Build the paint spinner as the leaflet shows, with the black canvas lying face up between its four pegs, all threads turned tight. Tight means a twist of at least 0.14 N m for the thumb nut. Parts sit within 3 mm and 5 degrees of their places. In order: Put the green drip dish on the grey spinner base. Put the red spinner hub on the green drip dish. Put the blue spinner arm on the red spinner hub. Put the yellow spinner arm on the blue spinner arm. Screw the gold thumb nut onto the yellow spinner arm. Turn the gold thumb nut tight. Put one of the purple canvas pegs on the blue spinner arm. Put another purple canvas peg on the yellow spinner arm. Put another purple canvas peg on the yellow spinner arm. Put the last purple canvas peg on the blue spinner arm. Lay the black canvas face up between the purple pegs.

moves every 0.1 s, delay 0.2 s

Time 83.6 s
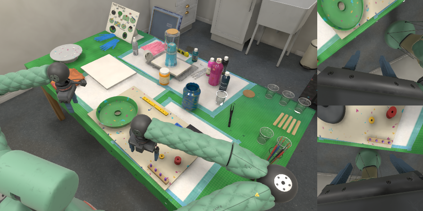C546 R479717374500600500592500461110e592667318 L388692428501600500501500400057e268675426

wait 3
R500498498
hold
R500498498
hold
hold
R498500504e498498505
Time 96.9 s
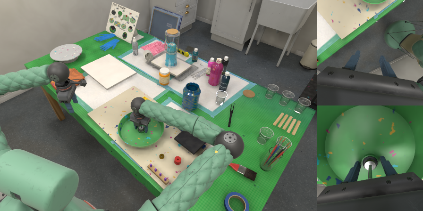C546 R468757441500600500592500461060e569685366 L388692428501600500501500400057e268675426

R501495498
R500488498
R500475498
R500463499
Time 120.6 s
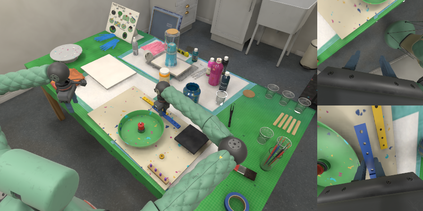C546 R501748468500600501574500567023e573689363 L388692428501600500501500400057e268674426

R462480477499498500500
R458486474
R457488473500498500500
R460490475e489493511
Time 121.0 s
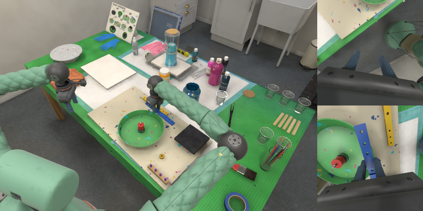C546 R487734460500600500572500569023e570682365 L388692428501600500501500400057e268675426

R465490478500499501500
R470493481500499501500
R477498485
R485505490500499500500
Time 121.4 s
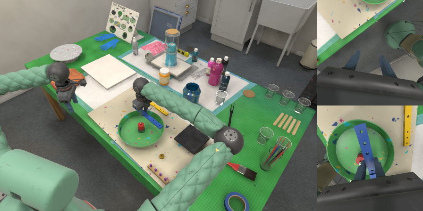C546 R470731450500600501571500570023e566679368 L388692428501600500501500400057e268675426

R492512494
R497511497
R499507498
hold
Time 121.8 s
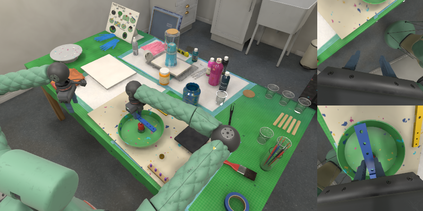C546 R464734446500600501570500571023e565681370 L388692428501600500501500400057e268675426

hold
R501498499
hold
R501499499
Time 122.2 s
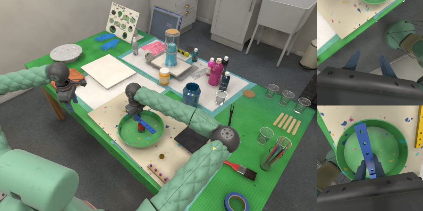C546 R464736446500600501570500571023e565681370 L388692428501600500501500400057e268675426

R501500499499500500500
R501502499
R501503499
R501503499
R501503499
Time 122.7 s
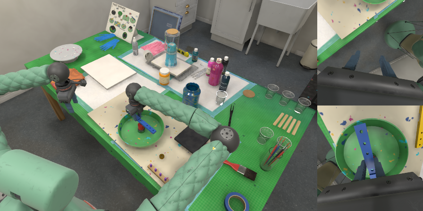C546 R464737446500600500570500571023e565682370 L388692428501600500501500400057e268675426

R500504498
R500505498e498503503
R501505499
R501503499
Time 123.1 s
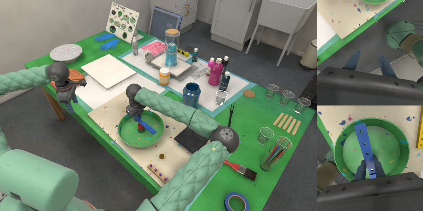C546 R464739446500600500570500571023e565683371 L388692428501600500501500400057e268674426

R500502499
R500501499
hold
hold
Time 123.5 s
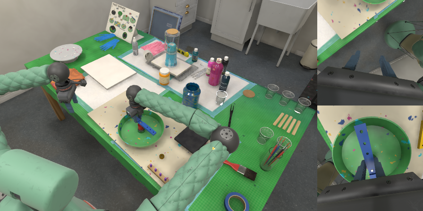C546 R464740446500600499570500571023e565683371 L388692428501600500501500400057e268674426

hold
hold
hold
R500500499
R500499499
R500498499
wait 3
R501499498
R501500498
R500500499
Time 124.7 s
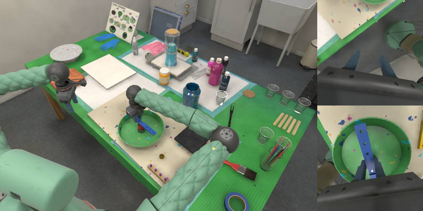C546 R464740446500600500570500571023e565683371 L388692428501600500501500400057e268674426

R500500499
hold
hold
hold
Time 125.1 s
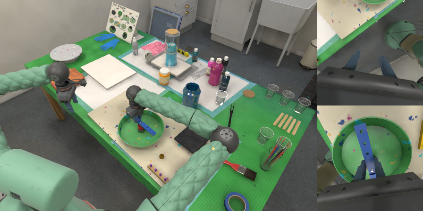C546 R464741446500600500570500571023e565683371 L388692428501600500501500400057e268674426

R501499499
R501501499
R500502499
R500502499
R500502499
R501502498
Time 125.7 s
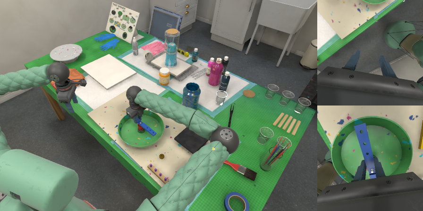C546 R464742446500600500570500571023e565684371 L388692428501600500501500400057e268674426

R501501498
hold
hold
R500499499501500500514
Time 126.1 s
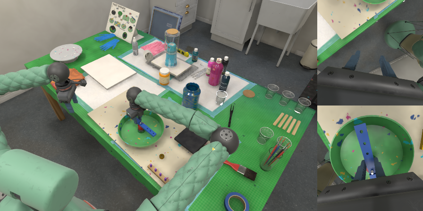C546 R464743446500600500570500571023e565685371 L388692428501600500501500400057e268674426

hold
hold
hold
R501497499
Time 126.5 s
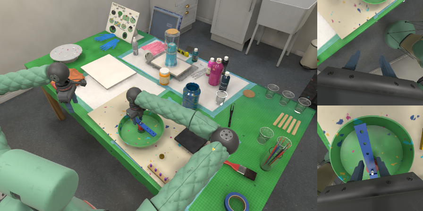C546 R464743446500600500570500571037e565685371 L388692428501600500501500400057e268674426

R500492499
R500487499
R502481503
R504479510
R507487520e491496508
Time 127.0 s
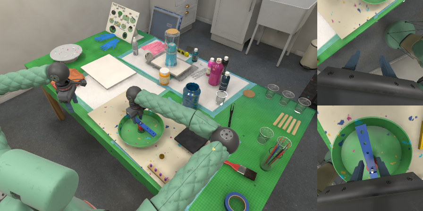C546 R464740447500600501570500571037e565683370 L388692428501600500501500400057e268674426

R510499530500499500503e488501512
R513506540
R515510546
R516512547
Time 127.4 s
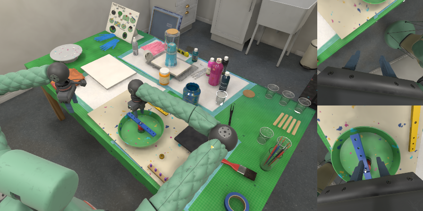C546 R467736455500600500570500571037e562681373 L388692428501600500501500400057e268675426

R516512547e478512522
R515512547e476509522
R515511547501500499503e474512523
R515511547e472513523
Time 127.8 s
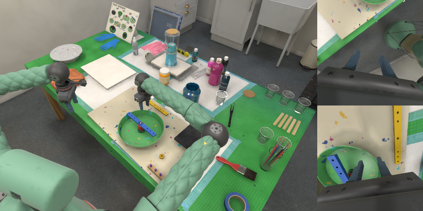C546 R473741477500600499570501572040e556685380 L388692428500600500501500400057e268674426

R514511542501499500500e473513521
R512513536e473514521
R509514526
R505516515
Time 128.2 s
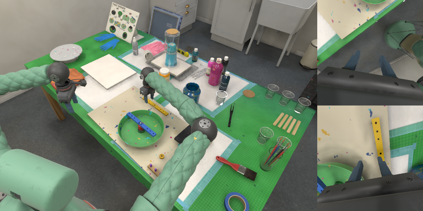C546 R480748499500600499569501572043e544690390 L388693428501600500501500400057e268674426

R503517507
R501512502
R501506499
R500502498
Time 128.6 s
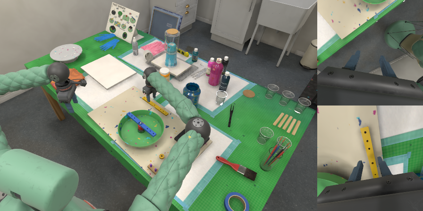C546 R482755505500600500569500572043e541694392 L388692428501600500501500400057e268674426

hold
R500499499
hold
R501499499500500500497
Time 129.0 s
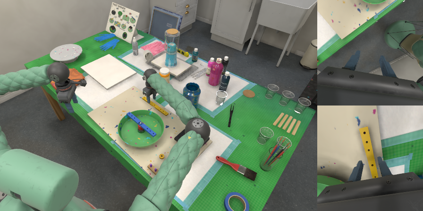C546 R482757505500600500569500572043e541695392 L388692428501600500501500400057e268674426

R502504498
R502510498500501500500
R502515498500501500497
R501515499500500500496e492510506
R501512499
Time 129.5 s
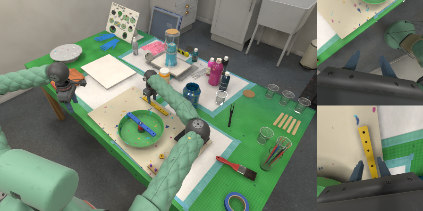C546 R483760505500600500570500572037e541698392 L388692428501600500501500400057e268674426

R500506499
R501503498
hold
R501499498500500500476
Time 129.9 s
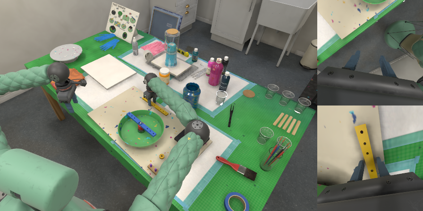C546 R483765505500600500570500572036e541699392 L388692428501600500501500400057e268674426

hold
R500498499
hold
hold
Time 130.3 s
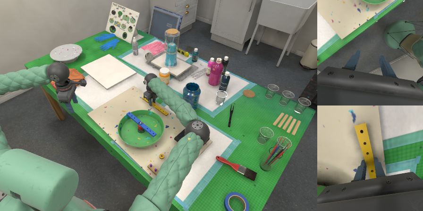C546 R483765505500600500570500572023e541699392 L388692428501600500501500400057e268674426

hold
R500492499
R500484498
R499473492501496500500
R497466484501491500500
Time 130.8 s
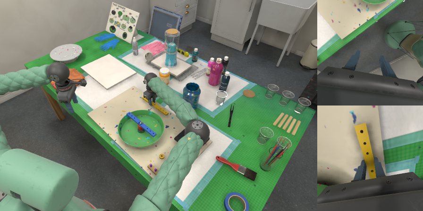C546 R483763505500600500570500572023e541698392 L388692428501600500501500400057e268674426

R493466473500484500500e510486492
R491473463499477500500e514488489
R489477458499473500500e517492486
R489479456499472500500e517495486
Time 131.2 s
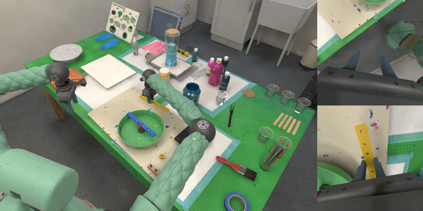C546 R480749494501600501551499586023e548690387 L388692428501600500501500400057e268674426

R488478455499472500500e516494486
R488478456499472500500e514494487
R488478455499471500500e513496488
R489478455499471500500e512494488
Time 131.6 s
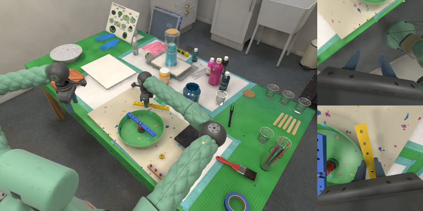C546 R475740476501600501511499599023e557686379 L388692428501600500501500400057e268675426

R488478456499472501500e511493488
R488478455500472501500
R489480457500473500500
R490480459499474500500
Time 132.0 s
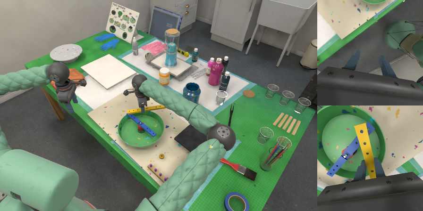C546 R470733459500600501473499596023e562683373 L388692428501600500501500400057e268675426

R491485465499477500500
R492491469500480500500e503498496
R493503476500485500500
R495513482499489500500
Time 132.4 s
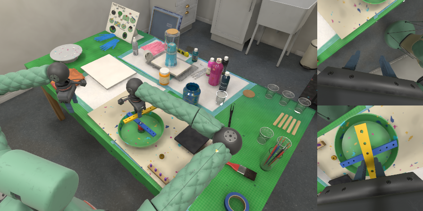C546 R465726443500600501440499580023e567681368 L388692428501600500501500400057e268675426

R498520489499494500500
R500519496500498500500
R500515498
R500508498
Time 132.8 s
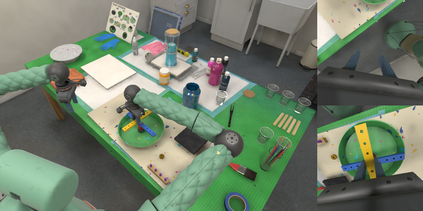C546 R464732436500600500429500571023e568683367 L388692428501600500501500400057e268674426

R501502499
R501499499
hold
hold
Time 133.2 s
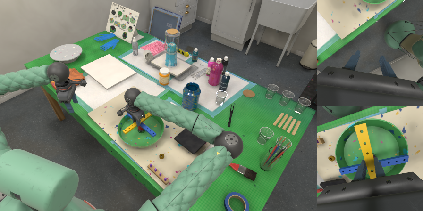C546 R464736436500600500429500570023e569686367 L388692428501600500501500400057e268674426

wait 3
R500500499
R501501499
R501503499
R501503499500499500500
R500503499
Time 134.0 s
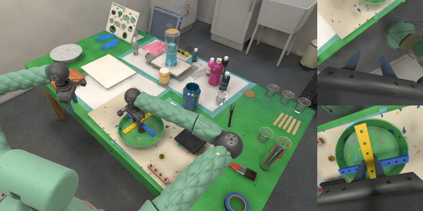C546 R464736436500600500429500570023e569687367 L388692428501600500501500400057e268674426

R500503499
R501504499
R501504499
R500503498
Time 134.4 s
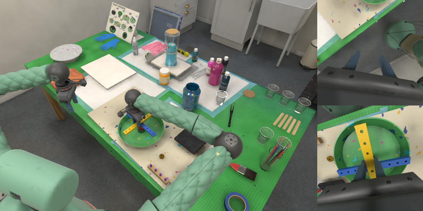C546 R464739436500600500428500570023e569688367 L388692428501600500501500400057e268674426

R500503498
R501503499
R501503499
hold
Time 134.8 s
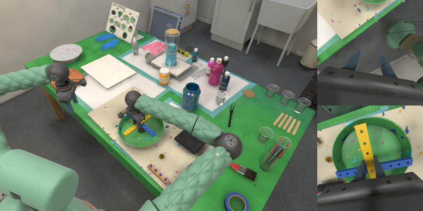C546 R464741436500600500428500570023e569689367 L388692428501600500501500400057e268674426

hold
hold
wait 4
R501498499
hold
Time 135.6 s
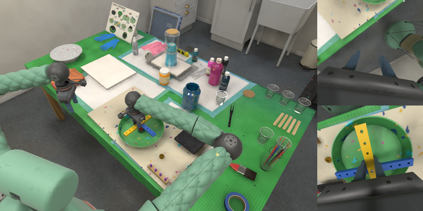C546 R464741436501600500428500570023e569689367 L388692428501600500501500400057e268674426

R500498499
hold
R500498499
R501499499
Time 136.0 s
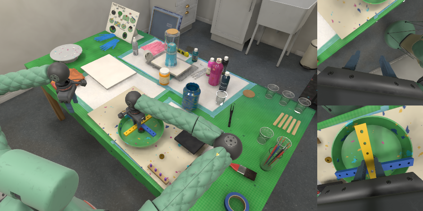C546 R464741436500600500428500570023e569690367 L388692428501600500501500400057e268674426

R501500499
hold
R500500499
Re498499502
hold
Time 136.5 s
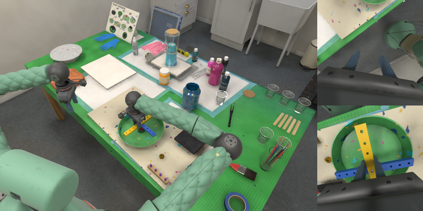C546 R464742436500600500428500570023e569690367 L388692428501600500501500400057e268674426

hold
hold
hold
R500500499
R500501499
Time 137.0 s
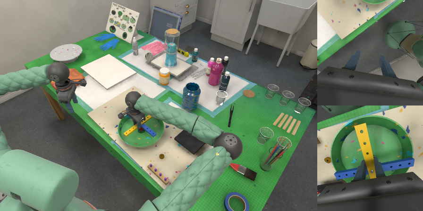C546 R464742436500600500429500570023e569689367 L388692428501600500501500400057e268675426

R500501499501500501500
R501500499
hold
hold
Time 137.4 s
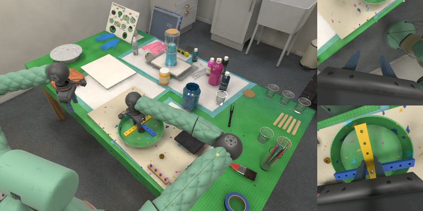C546 R464743436500600501429499570023e569689367 L388692428501600500501500400057e268675426

R500499499500500500514
hold
hold
hold
R500497498
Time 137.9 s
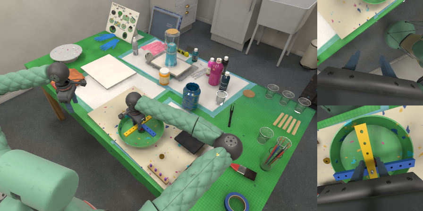C546 R464743437499600500429499570037e569690367 L388692428501600500501500400057e268675426

R500492498
R501485498
R504477496500498499500
R509473491500495499503
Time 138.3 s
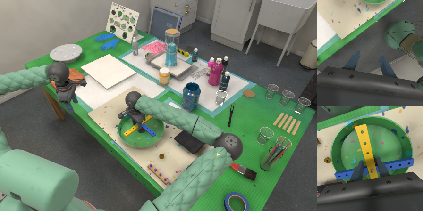C546 R464740436499600500429499570037e569688367 L388692428501600500501500400057e268675426

R517482482499491500500
R526494473500487500505e521502474
R533505466500483500500
R537511462500481500503
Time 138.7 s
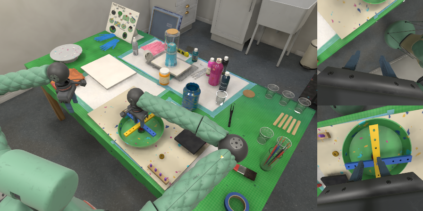C546 R469733431500600500422500562042e572686362 L388692428501600500501500400057e268675426

R538513461499480500500
R539514460499479500503e528514452
R537515462500481500500e525512451
R534517465500483500500
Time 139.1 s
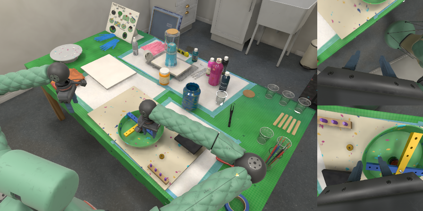C546 R487739413500600500405500533048e588691338 L388692428501600500501500400057e268675426

R527522473499486500500
R518527483500491500500
R509527491500495500500
R503523496
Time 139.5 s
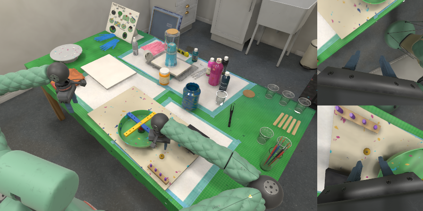C546 R498747401500600500401500514048e595696323 L388692428501600500501500400057e268675426

R500515498
R500508499
R500503499
hold
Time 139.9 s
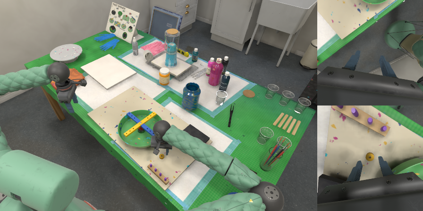C546 R500757400500600500401500511048e596702319 L388692428501600500501500400057e268675426

hold
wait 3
R499498500
hold
hold
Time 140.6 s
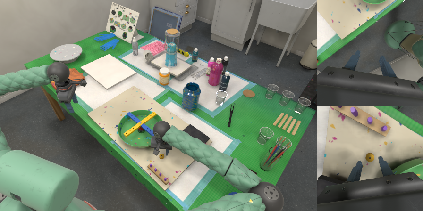C546 R500757400500600500401500511048e596702320 L388692428501600500501500400057e268675426

hold
R501505499500500500497e499502503
R501511499500500500494e499503502
R500515499
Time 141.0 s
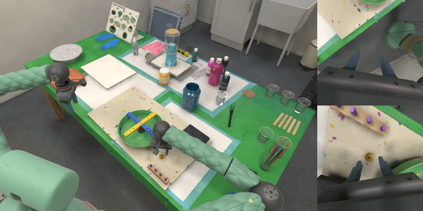C546 R500757400500600500401500511048e596702320 L388692428501600500501500400057e268675426

R500516499
R501512499
R501507499
R500503499
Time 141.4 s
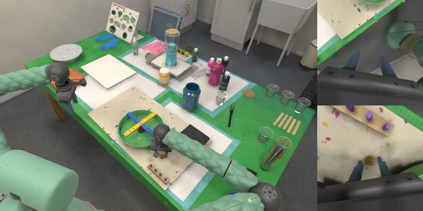C546 R500764400500600500401500511042e596705320 L388692428501600500501500400057e268675426

hold
hold
R500499499500500500475
hold
hold
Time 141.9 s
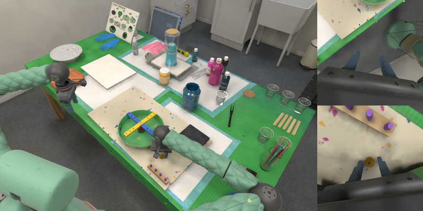C546 R500766400500600500401500511042e596705320 L388692428501600500501500400057e268675426

hold
hold
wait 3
R500492499
R500484499
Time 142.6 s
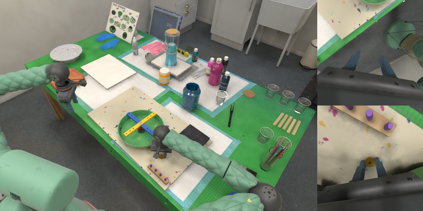C546 R500766400500600500401500511029e596706320 L388692428501600500501500400057e268675426

R500471499501500500500
R499460500
R494453506500497499500e495478514
R488455514500493499500e491476524
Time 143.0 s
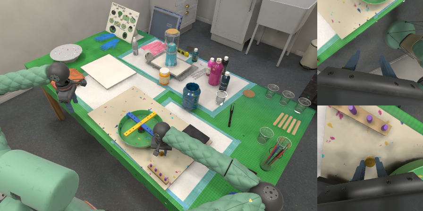C546 R500757400500600501401500511029e596703319 L388692428501600500501500400057e268675426

R480462526500488500500
R473471534500484500500
R470476539500481500500
R469479540500481500500
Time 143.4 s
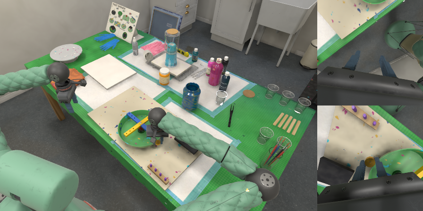C546 R491738411501600500400501494029e590692334 L388692428500600500501500400057e268675426

R469479539500481500500e471491548
R470480537501481500500e471489543
R474483533501484500500
R477488529501486500500
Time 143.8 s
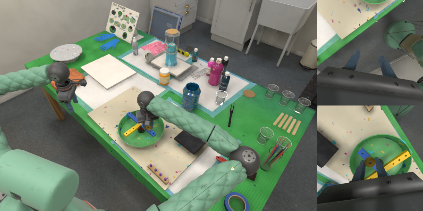C546 R478729429501600500406501465029e578687355 L388692428501600500501500400057e268675426

R482499523501489500500
R487510517500492500500
R493517509500495501500
R498519503
